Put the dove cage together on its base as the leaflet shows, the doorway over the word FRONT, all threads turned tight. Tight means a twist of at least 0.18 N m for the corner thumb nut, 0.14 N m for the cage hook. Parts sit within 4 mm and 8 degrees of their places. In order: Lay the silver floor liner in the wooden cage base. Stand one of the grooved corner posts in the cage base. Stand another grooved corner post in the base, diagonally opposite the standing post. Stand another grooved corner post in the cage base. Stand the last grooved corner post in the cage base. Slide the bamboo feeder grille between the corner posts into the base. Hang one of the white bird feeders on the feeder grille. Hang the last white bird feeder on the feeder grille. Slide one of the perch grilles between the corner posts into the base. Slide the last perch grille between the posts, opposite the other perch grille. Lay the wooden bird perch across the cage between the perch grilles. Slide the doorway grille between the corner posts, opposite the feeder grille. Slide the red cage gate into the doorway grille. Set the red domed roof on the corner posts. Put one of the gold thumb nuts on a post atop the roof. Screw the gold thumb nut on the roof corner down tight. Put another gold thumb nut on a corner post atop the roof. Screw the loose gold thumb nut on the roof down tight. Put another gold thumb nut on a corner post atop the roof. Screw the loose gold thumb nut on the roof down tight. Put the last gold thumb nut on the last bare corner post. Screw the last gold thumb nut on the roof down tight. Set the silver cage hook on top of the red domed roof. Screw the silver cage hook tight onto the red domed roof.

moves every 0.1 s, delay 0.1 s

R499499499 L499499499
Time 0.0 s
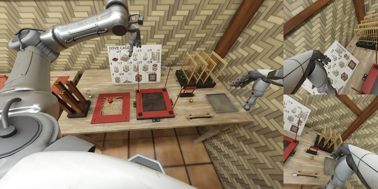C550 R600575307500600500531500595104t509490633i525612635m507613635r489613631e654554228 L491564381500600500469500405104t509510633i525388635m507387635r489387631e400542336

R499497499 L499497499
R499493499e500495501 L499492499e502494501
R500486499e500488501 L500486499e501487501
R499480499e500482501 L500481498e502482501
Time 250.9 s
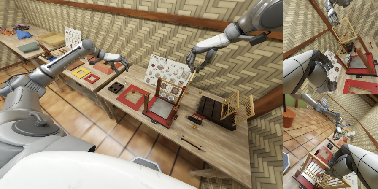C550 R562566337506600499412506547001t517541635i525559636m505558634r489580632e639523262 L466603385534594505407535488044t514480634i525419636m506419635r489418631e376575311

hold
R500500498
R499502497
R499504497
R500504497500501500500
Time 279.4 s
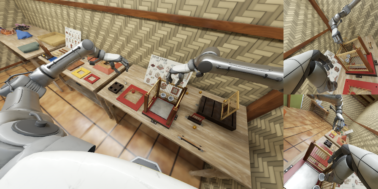C550 R550607357498600501414497551034t513521636i524584638m505558626r488562626e631548279 L466603385534594505407535488044t514480634i525419636m506419635r489418631e376575311

Rt497481496i494516496m501499477r501495464
Ri496505498m501500493r500502479
Rm500500495r500502492
Rr500500496
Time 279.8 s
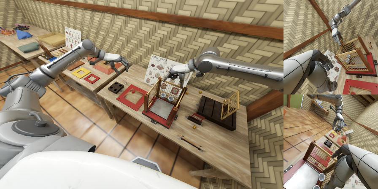C550 R550607357498600501414497551072t509491633i517611635m507546584r489543575e631548279 L466603385534594505407535488044t514480634i525419636m506419635r489418631e376575311

Rm500501497 B498502500
B491507500
B481514500
L497498496500500500500 B471522501
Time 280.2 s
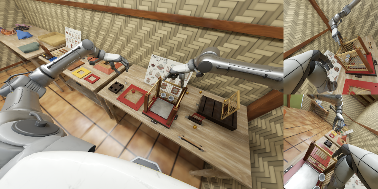C550 R549607357497600501414497551073t509490633i516612634m507547580r489543571e630547278 L466603384534594504407534488044t514480634i525419636m506419635r489418631e374575310

B463528501
B457533501
B453537501
B450539501
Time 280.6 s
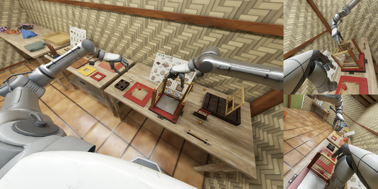C550 R550607357497600501414497551073t509490633i516612634m507547580r489543571e631547279 L466603384534594504407534488044t514480634i525419636m506419635r489418631e375575311

R501500500 B449538501
B451537501
B455534501
B461530501
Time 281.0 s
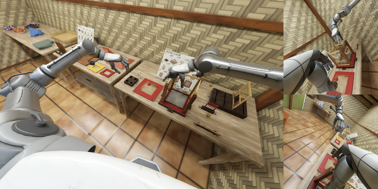C550 R550607357498600501414498551073t509490633i516612634m507547580r489543571e632548279 L466603385534594504407534488044t514480634i525419636m506419635r489418631e376575311

B469524501
B477518500
B487510500
hold
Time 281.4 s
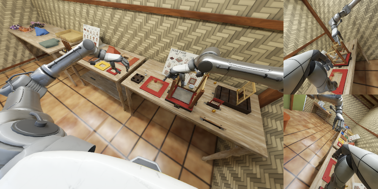C550 R551607358498600501414498551073t509490633i516612634m507547580r489543571e632548280 L467603385534594504407535488044t514480634i525419636m506419635r489418631e378575313

hold
hold
hold
hold
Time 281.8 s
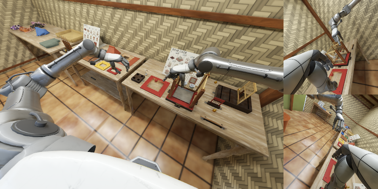C550 R550607357497600501414497551073t509490633i516612634m507547580r489543571e631548279 L466604385534594504407534488044t514480634i525419636m506419635r489418631e375575311

hold
hold
hold
hold
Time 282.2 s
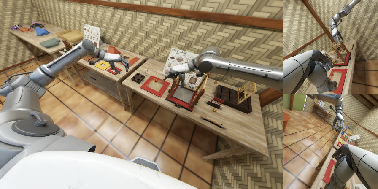C550 R550607357498600501414498551073t509490633i516612634m507547580r489543571e631548279 L466603385534594504407534488044t514480634i525419636m506419635r489418631e376575311

hold
hold
hold
hold
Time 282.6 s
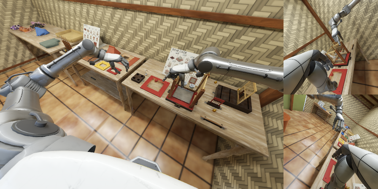C550 R550607357498600501414497551073t509490633i516612634m507547580r489543571e631548279 L466603385534594504407534488044t514480634i525419636m506419635r489418631e376575311

R511499494500505500500t501507501i500493501
R524500490500511500500t502510501i500489501
R537500485500517500500t502512501i500488501
R545500481500521500500t502510500i500490500
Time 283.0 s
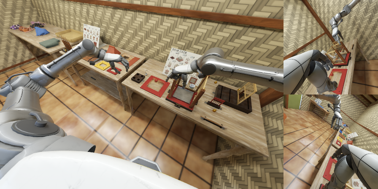C550 R555607355498600501418498558063t510496634i516605635m507547580r489543571e635547275 L466604385534594504407534488044t514480634i525419636m506419635r489418631e376575311

R549501479500523500500t502510497i500490496
R550502479500524500500t502510494i500490493
R551502480499524500500t503510491i500490490
R551502480499524500500t502510491i500491492e516497461
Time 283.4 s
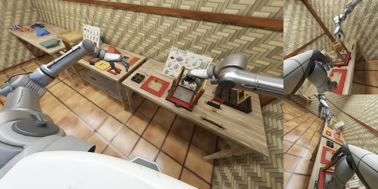C550 R575608348498600502443497582042t512510631i516590632m507547580r489543571e646547257 L466603385534594504407534488044t514480634i525419636m506419635r489418631e376575311

R550501480499524499500t502510494i500491495e514495462
R551501480500525499500t502509497i501491498e510496465
R551501480500525499500i501494500
R551501479499524500500i501495500
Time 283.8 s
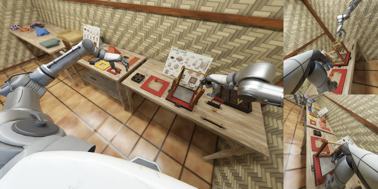C550 R598608339499600501477498597023t515523622i517578623m507547580r489543571e652545239 L466603385534594504407534488044t514480634i525419636m506419635r489418631e376575312

R551501479499524500500t500503500i500497500
R550501480499524499500t501504500
R549502481499524499500t500501499i501494498m500500499r500500499
R547505482500523499500t500500501i500499500m500500501r500501500
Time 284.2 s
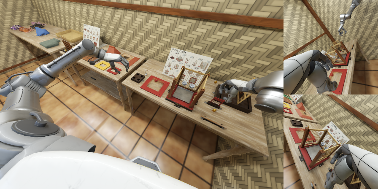C550 R620609331499600501514499599016t516528622i518573624m507547580r489543571e654543225 L466603385534594504407534488044t514480634i525419636m506419635r489418631e376575312

R542511483500520499500t500501500i500499500m500500501r500501500
R536516486499517499500t500506499i500496499m500500499r500500499
R530523488499515499500t500502500i500501500m500501500r500499500e501508497
R523530491500511500500m500501500e501511500
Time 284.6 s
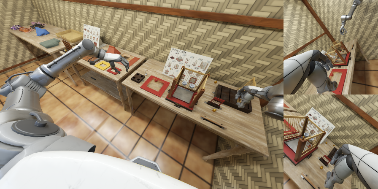C550 R639613324500600500544500590013t516530622i518570623m507547580r489544571e655542217 L466603385534594504407534488044t514480634i525419636m506419635r489418631e376575312

R515538493500507500500m500500501r500500501e501518504
R509544495500505499500e501525508
R503549497
R500552499
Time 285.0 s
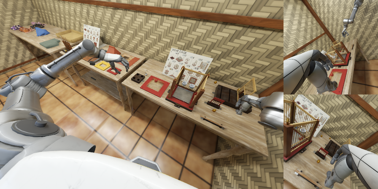C550 R647630321500600500555500584013t516530622i518572623m507547580r489543571e655550218 L466604385534594504407534488044t514480634i525419636m506419635r489418631e376575312

R499553499
R499554499
R499552499
R499547499e493533509
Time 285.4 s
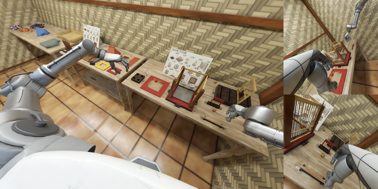C550 R647653321500600500555501583013t516530622i518572623m507547580r489543571e654565221 L466603385534594504407534488044t514480634i525419636m506419635r489418631e376575312

R499537499
R499525499
R499512499
hold
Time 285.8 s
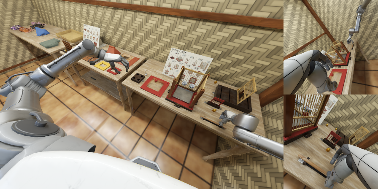C550 R647670321500600500555500583013t516530622i518572623m507547580r489543571e651576223 L466603385534594504407534488044t514480634i525419636m506419635r489418631e375575312

hold
hold
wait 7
R499499500
hold
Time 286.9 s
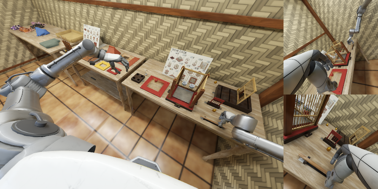C550 R647671321500600500555500583013t516530622i518572623m507547580r489543571e651577223 L466603385534594504407534488044t514480634i525419636m506419635r489418631e376575312

R499499500
hold
hold
R499507499
R498515499500501500500
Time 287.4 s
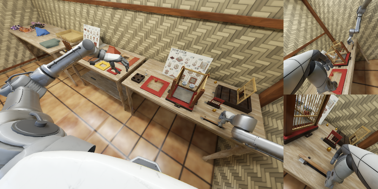C550 R647671321500600500555500583013t516530622i518572623m507547580r489543571e651578224 L466603385534594504407534488044t514480634i525419636m506419635r489418631e376575312

R498519500
R498520500
R499517499
R500511498
